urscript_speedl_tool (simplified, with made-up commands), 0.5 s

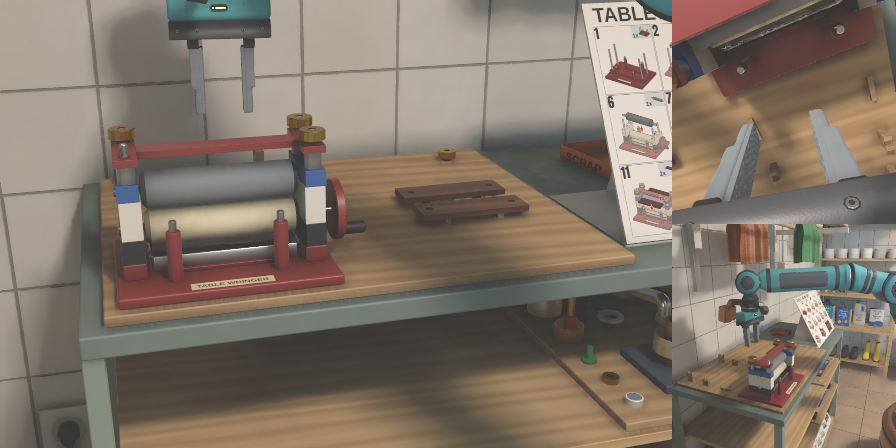R -129 217 981, 0 100 -4, -99 0 -11, 42. Camera 1149, 0 35 94, 100 1 0

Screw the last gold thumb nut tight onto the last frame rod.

speedl(in_tool([-0.080, -0.117, 0.023, 0.03, 0.04, -0.72]), a=5)
rq_move(158)
